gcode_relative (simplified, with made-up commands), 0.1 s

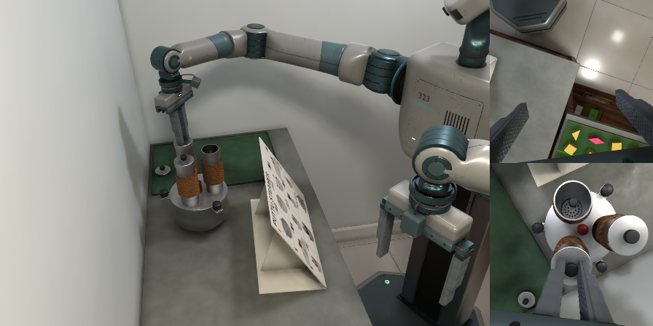R 583 -584 299, -2 6 -100, 90 44 1, 18. L 547 250 399, 0 0 -100, 0 100 0, 128. Base. Camera 1088 549 1050, -44 -69 -58, -82 57 -5

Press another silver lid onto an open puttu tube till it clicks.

T1 G91 G1 X0.5 Y0.0 Z-1.9 A-0.8 B-0.3 C0.0 S0.0
